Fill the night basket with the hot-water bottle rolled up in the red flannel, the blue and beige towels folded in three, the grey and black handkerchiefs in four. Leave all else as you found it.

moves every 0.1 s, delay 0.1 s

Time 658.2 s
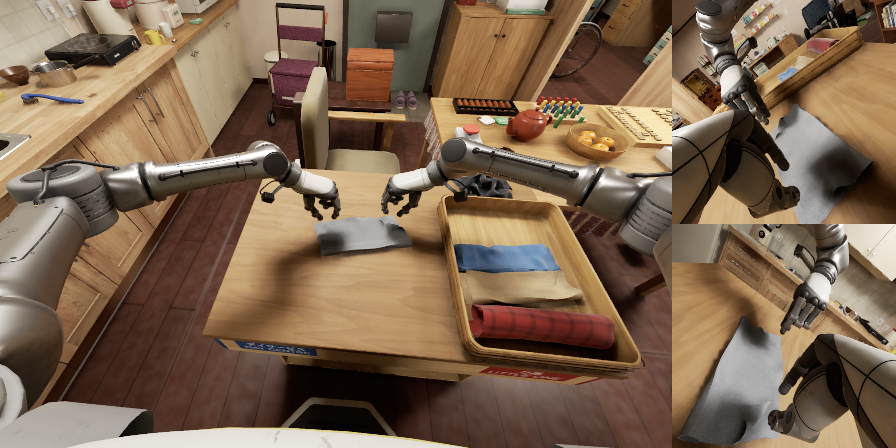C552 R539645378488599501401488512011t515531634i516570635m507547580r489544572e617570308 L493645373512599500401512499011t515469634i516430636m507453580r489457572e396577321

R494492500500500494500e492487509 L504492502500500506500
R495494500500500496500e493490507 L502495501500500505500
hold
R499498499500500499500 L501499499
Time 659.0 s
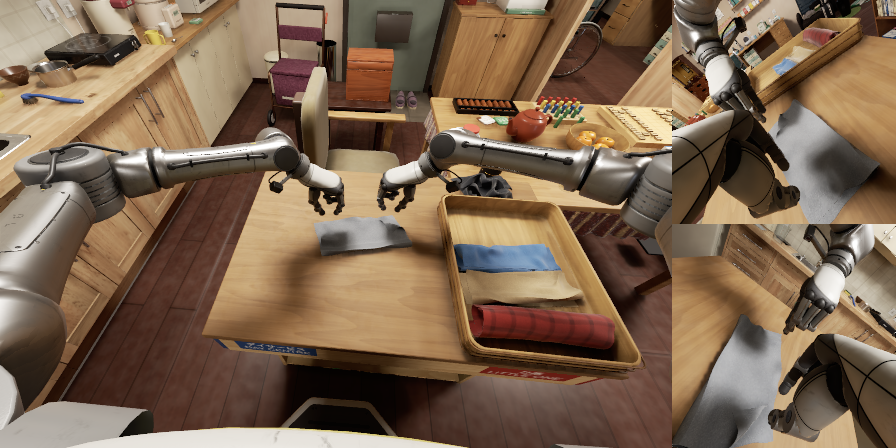C552 R537643378495600501401495513011t515532634i516570635m507547580r489544572e615565311 L494643374505600500400505498011t515469634i516430636m507453580r489457572e399573324

R502500491501499504500
R502500489501498505500
R502501487501498506500
R502502486501498507500
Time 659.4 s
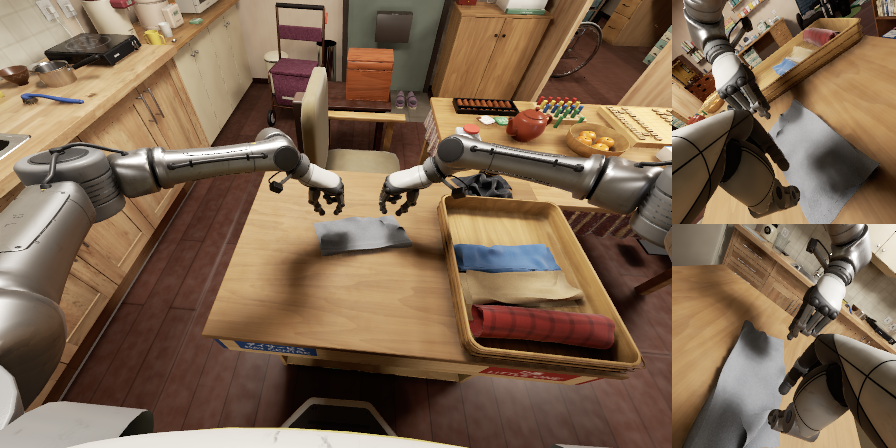C552 R537643374487599502401487510011t515532634i516570635m507547580r489544572e619568307 L494643374505600500400505498011t515469634i516430636m507453580r489457572e399573324

R503504485500498507500
R502505485500498507500
R502506486501498507500
R502508488501498506500
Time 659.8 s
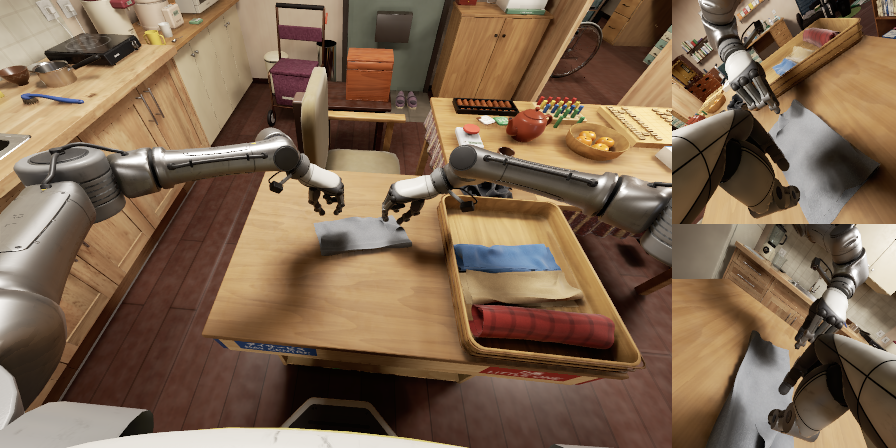C552 R538645368477597502403477507011t515532634i516570635m507547580r489544572e623574301 L494643374505600500400505498011t515469634i516430636m507453580r489457572e399573324

R501510491500498505500
R500512494
R500513497e495509501
R499513499500500500500e494508502
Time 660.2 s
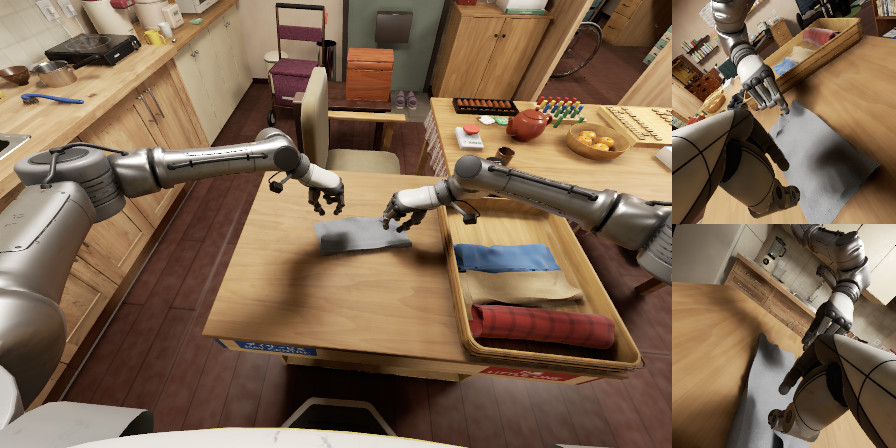C552 R538651366472596501404472505011t515532634i516570635m507547580r489544572e624579299 L494643374505600500400505498011t515469634i516430636m507453580r489457572e399573324

R498511501e492509504
R498509504e490508506
R498505509
R497501512
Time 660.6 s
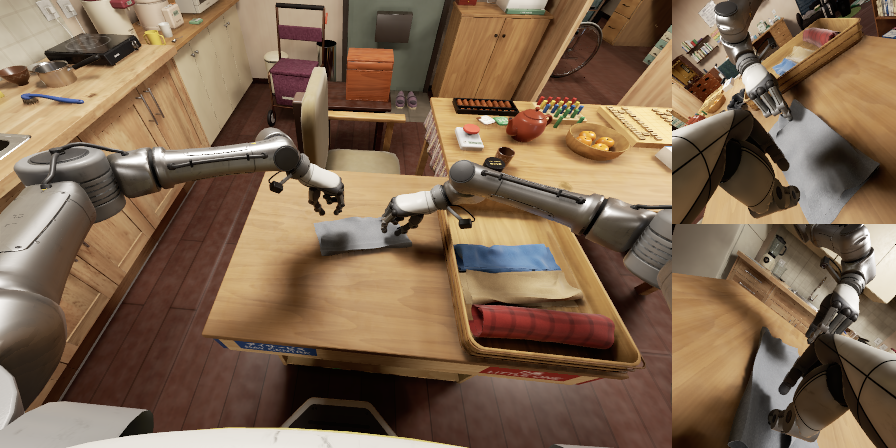C552 R538655368472596501404472505011t515532634i516570635m507547580r489544572e620582301 L494643374505600500400505498011t515469634i516430636m507453580r489457572e399573324

R497499513
R498499513
R499499513
R499499513
